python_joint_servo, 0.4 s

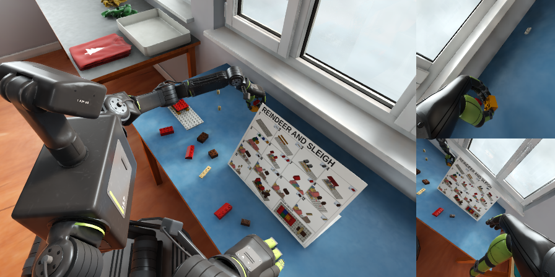R joints 107 72 -69 121 103 -84 19, 381 -243 337, 0 0 -100, 83 56 0, 96, tips 15 -12 123, 21 106 124, 4 106 125, -13 107 122, -28 104 102. L joints 42 52 -23 72 46 -65 8, 588 506 73, 2 8 -100, -99 -16 -4, 25, tips 15 -26 124, 24 -67 125, 7 -65 125, -10 -42 56, -22 -41 51. Torso joints 326. Base. Camera 316 -372 875, 3 66 -75, 100 -8 -2
right.servo_j([1.871, 1.261, -1.199, 2.110, 1.799, -1.463, 0.338])
right.gripper.move(0.096)
right.move_thumb(0.015, -0.012, 0.123)
right.move_index(0.021, 0.106, 0.124)
right.move_middle(0.004, 0.106, 0.125)
right.move_ring(-0.013, 0.107, 0.122)
right.move_little(-0.028, 0.104, 0.102)
left.servo_j([0.742, 0.911, -0.401, 1.250, 0.804, -1.136, 0.137])
left.gripper.move(0.025)
left.move_thumb(0.015, -0.026, 0.124)
left.move_index(0.024, -0.067, 0.125)
left.move_middle(0.007, -0.065, 0.125)
left.move_ring(-0.010, -0.042, 0.056)
left.move_little(-0.022, -0.041, 0.051)
torso.move(0.326)
base.move(0.000, 0.000, 0.000)

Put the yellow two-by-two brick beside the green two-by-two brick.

right.servo_j([1.870, 1.260, -1.200, 2.108, 1.797, -1.463, 0.337])
left.servo_j([0.330, 1.219, -0.281, 1.665, 0.765, -1.094, 0.486])
left.gripper.move(0.010)
left.move_thumb(0.018, -0.049, 0.116)
left.move_index(0.023, -0.054, 0.121)
left.move_middle(0.006, -0.053, 0.120)
left.move_ring(-0.010, -0.043, 0.056)
left.move_little(-0.021, -0.041, 0.051)
